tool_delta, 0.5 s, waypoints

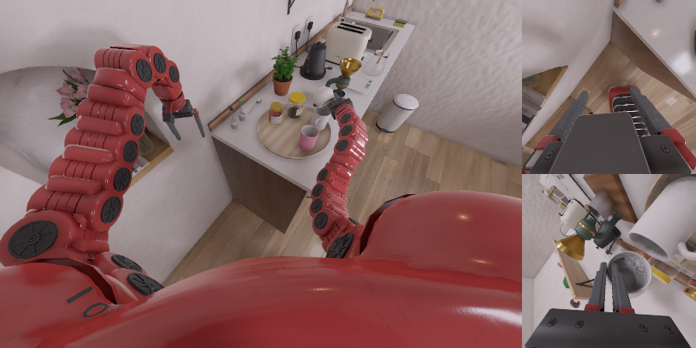R 325 495 700, 0 21 98, -83 54 -12, 9. L -266 491 464, 0 100 0, 98 0 17, 80. Camera 669, 0 86 51, 100 0 0

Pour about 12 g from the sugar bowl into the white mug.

R508500492510484511491 L500500500
